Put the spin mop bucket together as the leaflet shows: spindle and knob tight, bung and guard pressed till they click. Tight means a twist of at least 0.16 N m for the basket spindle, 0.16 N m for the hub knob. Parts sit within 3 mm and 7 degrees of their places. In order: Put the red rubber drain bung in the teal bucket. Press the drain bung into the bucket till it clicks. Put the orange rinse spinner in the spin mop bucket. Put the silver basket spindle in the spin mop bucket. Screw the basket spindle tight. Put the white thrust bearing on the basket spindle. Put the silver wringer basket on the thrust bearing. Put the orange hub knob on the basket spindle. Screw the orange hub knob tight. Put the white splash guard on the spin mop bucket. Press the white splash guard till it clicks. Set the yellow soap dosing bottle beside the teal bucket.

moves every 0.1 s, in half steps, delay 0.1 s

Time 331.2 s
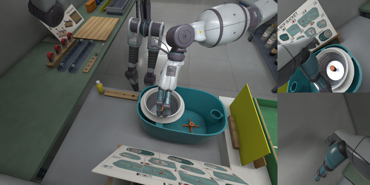C552 R426491345530543415408489462119t521486652i530630654m506630655e388570435 L525628348500600503521497598119t521545630i530341631m506340632e639560414

Lt500497503i501503504m500501501
Lt501489511i502509511m501508508
Lt502480517i503523519m503516515
Lt498476517i503525518m503519517
Lt502480512i502520512m502520515
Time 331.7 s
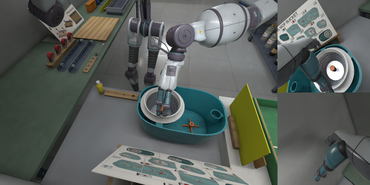C552 R426491346530543415408489462119t521486652i530630654m506630655e388570436 L525628348500600503521497598119t522535640i532350642m507347639e638560414

Lt501488506i501511505m501516509
Lt500494502
hold
L500500500t499497501i500505501m500503500
L500494500503506505500t500495501i500508501m500505500
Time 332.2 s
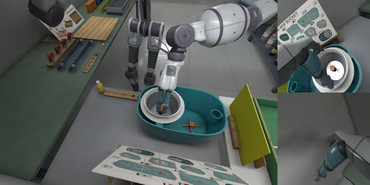C552 R426491346530543415408489462119t521486652i530630654m506630655e388570436 L525628349500600503521497598119t521514652i534371654m509370655e638560414

L497486503505514513500t500492501i500510501m500508500
L482480510509518521500t500490501i500510500m500510500
L462480523511520524500t500490500i500510500m500511500
L436486534509518521500t500490500i500510500m500511500
L416494545508514517500t500489500i500510500m500511500e473526479
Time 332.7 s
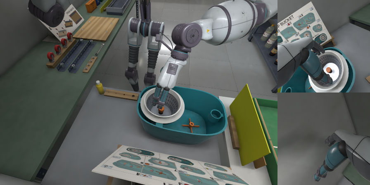C552 R427491346530543415408489462119t521486652i530630654m506630655e388570436 L519624352487599511535494593095t522500653i534387655m509383654e641558415

L405498551506510511500t500489500i500511500m500511500e461540470
L404498549504508509500t500489500i500511500m500511500e452548469
L405502551504508507500t500489500i500505500m500511500e447554471
L405502553504506507500t500491500i500504500m500505500e442554470
L405502553502506508500t500497500i500503500m500505500
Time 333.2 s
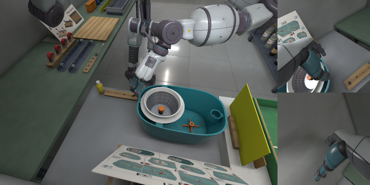C552 R426491346530543415408489462119t521486652i530630654m506630655e388570436 L494623366479596516544494590063t522484653i534401655m509400654e628570407

L407502551502506508500t500498500
L406500549504506507500t500496500i500503500m500504500
L407500551504508507500t499500500i500501500m500501500
L407504551504508507500t500499500e425548477
L407508551504508509500t500501500i500499500e424546480
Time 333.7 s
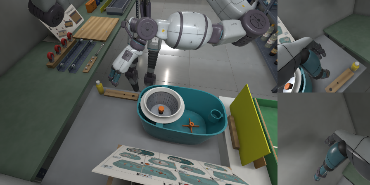C552 R426491346530543415408489462119t521486652i530630654m506630655e388570436 L469623379474594521550495587055t521480653i534405655m509404654e609585401

L412520548504508509500e432548490
L420538544504510511500e444552504
L432556535505512515500e463548516
L447572528506514517500
L467584517506516519500
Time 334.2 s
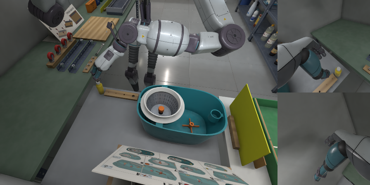C552 R426491346530543415408489462119t521486652i530630654m506630655e388571436 L447633391467590528558496581056t521480653i534404655m509404654e595597402

L483586508506514519500
L495578503505512515500
L500562500504508511500
L503534497
hold
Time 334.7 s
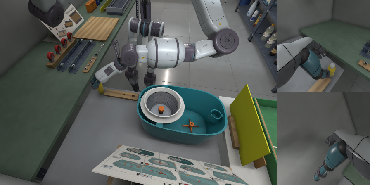C552 R426491346530543415408489462119t521486652i530630654m506630655e388570435 L443651393460584536567500574056t521480653i534404655m509404654e597602407

hold
hold
L491518506e492504500
L481536514502502502500e483516506
L476548522e476528513
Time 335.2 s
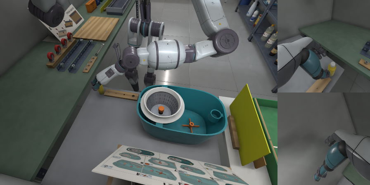C552 R426491346530543415408489462119t521486652i530630654m506630655e388570436 L443653394460584536567500575056t521480653i534404655m509404654e597602407

L476550522e477532517
L478544519e477528517
L481540516e481524516
L485532514
L486528513
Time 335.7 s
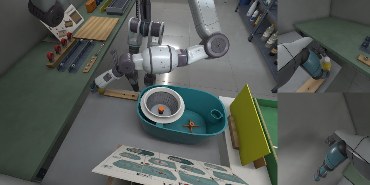C552 R426491346530543415408489462119t521486652i530630654m506630655e388570436 L436665399459584537567500574056t521480653i534404655m509404654e590609411

L493516508
hold
L500500500
hold
Lt500498500i500502500m500502500
Lt500495500i500505500m500505500
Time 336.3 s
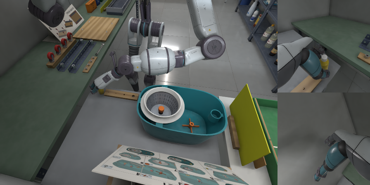C552 R426491346530543415408489462119t521486652i530630654m506630655e388571436 L435669401459584537567500574056t521480653i534404655m509404654e589612413

Lt500495500i500505500
Lt500495500i500506500m500505500
Lt500496500i500506500m500505500
Lt500496500i500506500m500505500
Lt500496500i500506500m500505500
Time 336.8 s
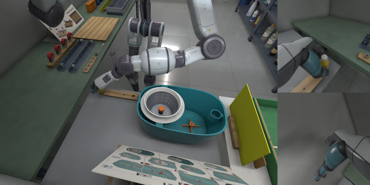C552 R426491346530543415408489462119t521486652i530630654m506630655e388571436 L435669401459584537567500574040t522473653i534413655m509413654e589612413

Lt500496500i500506500m500505500
Lt500496500i500506500m500505500
Lt499500500i500501500m500505500
Lt500495499i500503499m500501499
Lt501489497i499505498m500503498
Lt501484496i499507498m500505497
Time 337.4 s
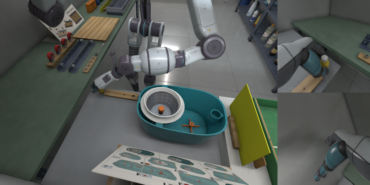C552 R426491346530543415408489462119t521486652i530630654m506630655e388571436 L435669400459584537567500574033t521471653i534418655m509417655e589612412

hold
Lt501486497i499508498m500506498
hold
hold
L500484500
L500466500
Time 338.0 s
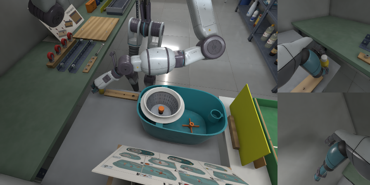C552 R426491346530543415408489462119t521486652i530630654m506630655e388571436 L435669401459584537567500574031t521469653i534418655m509417654e589612413

L500444500500496500500
L502428502500492500500
L502410502500490500500e509490492
L506396499500488500500e505484485
L511390496500488500500e508480482
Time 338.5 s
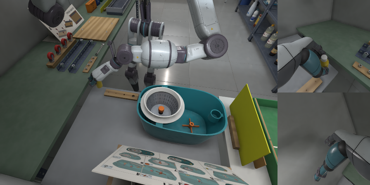C552 R426491346530543415408489462119t521486652i530630654m506630655e388571436 L435650400457583534563500578031t521469653i534419655m509417654e590610411

L521394493500486500500e513476483
L536398486500486500500
L549404479500488500500
L566418473500488498500
L579432469500488498500
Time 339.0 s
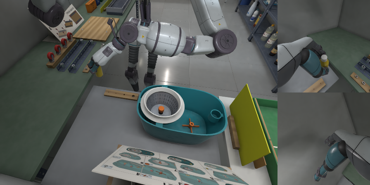C552 R426491346530543415408489462119t521486652i530630654m506630655e388571436 L444623397453583528552501585031t521469653i534419655m509417654e596603407

L590448462502490500500e586436502
L595464459502492500500e596428510
L599476456500494500500e601426521
L603488457500494500500e601424529
L603496457500494500500e600418536
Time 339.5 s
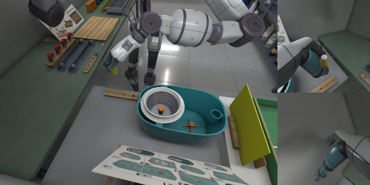C552 R426491346530543415408489462119t521486652i530630654m506630655e388571436 L468612386451584524545501589031t521469653i534419655m509417654e618587409

L603498455500494500500
L603498455
L603502457502496500500
L603500457502494500500
L603498455500494500500
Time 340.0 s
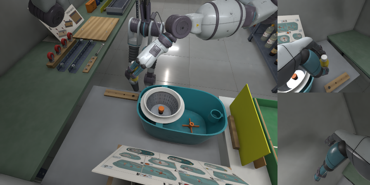C552 R426491346530543415408489462119t521486652i530630654m506630655e388571436 L498612374450584522540500592031t521469653i534419655m509417654e646559422

L603500455500494500500
L601500456500494500500
L603500457502494500500
L603500457502494498500
L601500458500494498500t502486497
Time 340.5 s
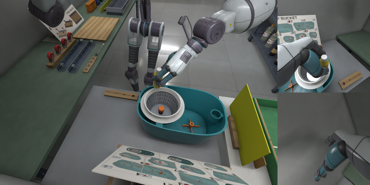C552 R426491346530543415408489462119t521486652i530630654m506630655e388571436 L525612362449584519535500594031t521469653i534419655m509417654e657534433

L601500458500494500500
L603500457500494500500
L603500455
L601500456500496500500
L601498456500494500500e507474525
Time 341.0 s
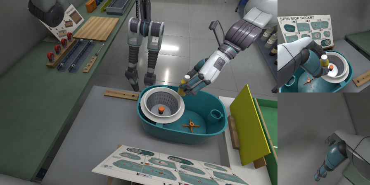C552 R426491346530543415408489462119t521486652i530630654m506630655e388571436 L552612350448584517531500595031t522469653i534419655m509417654e660517439

L603500457500494500500e510484527
L603500457500494500500
L601504458500492498500
L594516463502488498500
L577532469500478500500
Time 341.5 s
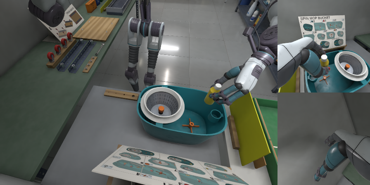C552 R426491346530543415408489462119t521486652i530630654m506630655e388571436 L579613339447584513524500597031t522469653i534419655m509417654e662515444

L555548480500472500500
L529550492500472500500
L510540500500478498500
L500522502500488498500
hold
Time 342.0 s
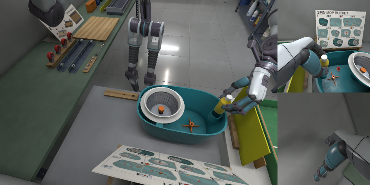C552 R426491346530543415408489462119t521486652i530630654m506630655e388570436 L587623335446584502504500600031t522469653i534419655m509417654e661514443

hold
hold
hold
L500504500498500500500
L500508498498500498500
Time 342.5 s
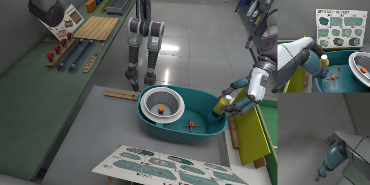C552 R426491346530543415408489462119t521486652i530630654m506630655e388570436 L587624335446584502504500600031t522469653i534419655m509417654e661514443

L500510498498500498500
L500512498
L500512498498500498500
L500512500
L500510500
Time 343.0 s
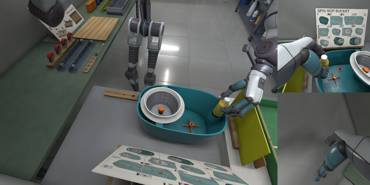C552 R426491346530543415408489462119t521486652i530630654m506630655e388570436 L587627335447585500504502600031t522469653i534419655m509417654e661516441

L500510500
L500510500
L500510500
L500512500
L500512500
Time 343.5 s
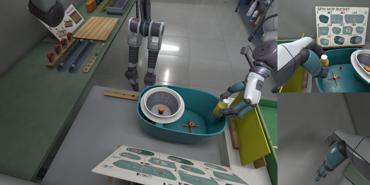C552 R426491346530543415408489462119t521486652i530630654m506630655e388570436 L587630335447585500504502600031t522469653i534419655m509417654e661518441

L500512500
L500510500
L500510500
L502510500
L500512500
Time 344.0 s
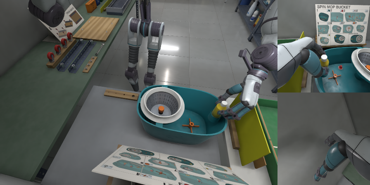C552 R426491346530543415408489462119t521486652i530630654m506630655e388570436 L587633335447585500504502600031t522469653i534419655m509417654e660520440

L500512500
L500512500
L500510500
L500510500
L500510500
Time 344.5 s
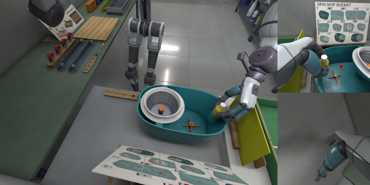C552 R426491346530543415408489462119t521486652i530630654m506630655e388570436 L587636335447585500503502600031t522469653i534419655m509417654e660522440

L500512500
L500510500
L500506500
L500500500
hold
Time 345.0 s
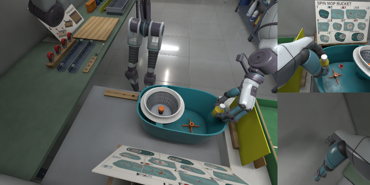C552 R426491346530543415408489462119t521486652i530630654m506630655e388571436 L587637335447585500503502600031t522469653i534418655m509417654e660524439

L500500500
hold
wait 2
Lt501493499i499504499m500503499
Lt501500500i500501500m500501500
Lt500501500i500499500m500499500
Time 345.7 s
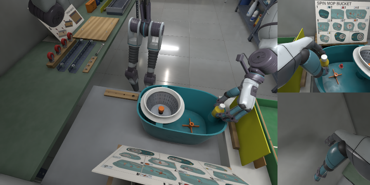C552 R426491346530543415408489462119t521486652i530630654m506630655e388570436 L587637335447585500503502600032t523470653i534418655m509417654e660524439

hold
Lt499500500i500499500m500498500
Lt500501500i500499500
Lt500505500i500494500m500494500
Lt499507500i500490500m500493500
Lt499505500i500492500
Lt499501500i500496500
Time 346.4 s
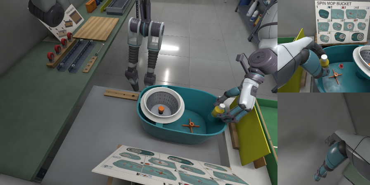C552 R426491346530543415408489462119t521486652i530630654m506630655e388570436 L587637335447585500503502600047t522477653i534409655m509410654e660524439

hold
hold
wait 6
Le503508505
Le504510507
Le504510507
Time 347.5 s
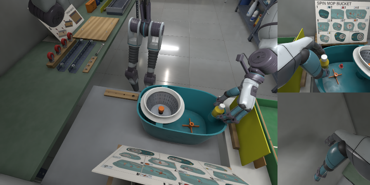C552 R426491346530543415408489462119t521486652i530630654m506630655e388570436 L587637335447585500504502600048t521476653i534407655m509408654e660524440

Le504510507
Le504510507
Le504514509
Le504516511
Le505518513
Le505520513
Le507520515
Le508522517
Le508524517
Re502500500 L502498500t500501500i500499500m500498500e509526521
Re500500500 L512482499t500504500i500496500m500495500e513520532
L522460499t500508500i500492500m500492500
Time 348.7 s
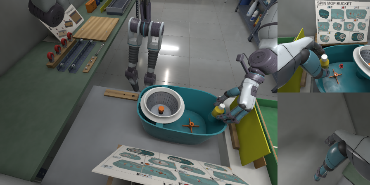C552 R426491345530543415408489462119t521486652i530630654m506630655e388571436 L587637335447585500504502600051t521477653i534406655m509406654e661525441

L525432501t500510500i500490500m500490500
L523410503t500511500i500489500m500489500
L516398509497496497500t500509500i500492500m500491500
L505408513494494493500m500495500
L496432517492494491500
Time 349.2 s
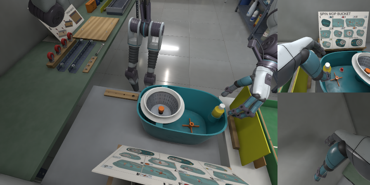C552 R427491345530543415408489462119t521486652i530630654m506630655e388570436 L591620335448586498502504600078t521491653i534393655m509393654e664521450

L493458514492494490500
L493476514492492490500e505484523
L493486514492494491500e504494520
L495486515492494491500e505504522
L496484517489492488500e509510531
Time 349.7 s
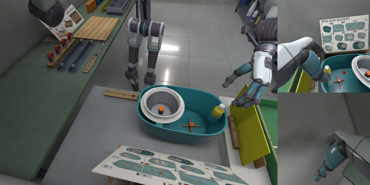C552 R426491345530543415408489462119t521486652i530630654m506630655e388571436 L589611339457590488496512599080t521492653i534392655m509392654e666516459

L491480524486488483500e510516537
L488478529483486479500e507516533
L486478532481484478500e506516529
L487478534479484478500
L487476534478484476500
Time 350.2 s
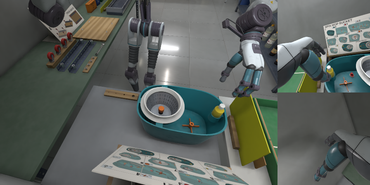C552 R426491346530543415408489462119t521486652i530630654m506630655e388571436 L587605346477592469487529595080t521492653i534392655m509392654e668520468

L487478534480484476500
L487480534480484476500
L486482530481484478500
L489486523486486483500
L494492518491490488500
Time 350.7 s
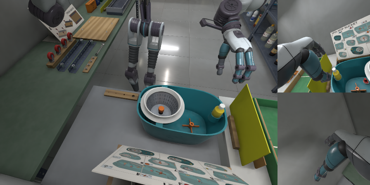C552 R426491346530543415408489462119t521486652i530630654m506630655e388571436 L585599354500587451481548586080t521492653i534392655m509392654e668522466

L498498509496496493500
L499502504499500496500
L500502500
hold
hold
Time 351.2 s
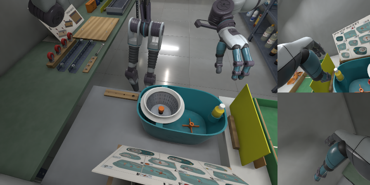C552 R426491346530543415408489462119t521486652i530630654m506630655e388571436 L585599355503586449481551584080t521492653i534392655m509392654e668522464

hold
hold
hold
hold
hold
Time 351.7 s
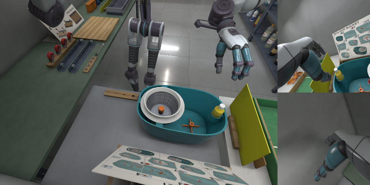C552 R426491346530543415408489462119t521486652i530630654m506630655e388571436 L585599355503586449481551584080t521492653i534392655m509392654e668522464

done
